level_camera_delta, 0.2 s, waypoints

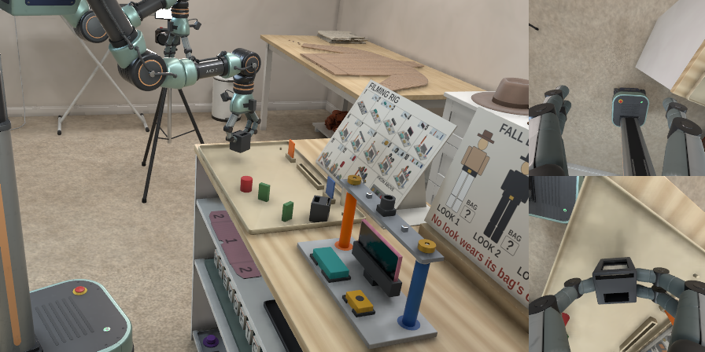R -27 573 1529, 1 100 0, 60 0 80, 41, tips 0 -31 131, 12 27 129, -12 28 129. L -261 426 1868, 0 100 0, 61 0 -79, 126, tips 0 75 145, 12 -74 147, -12 -74 147. Base. Camera 643, 3 41 91, 100 -8 0

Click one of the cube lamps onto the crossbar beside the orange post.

R518477449500485500485t500523487i500480492m500481493 L500500499500500500500 B500500500
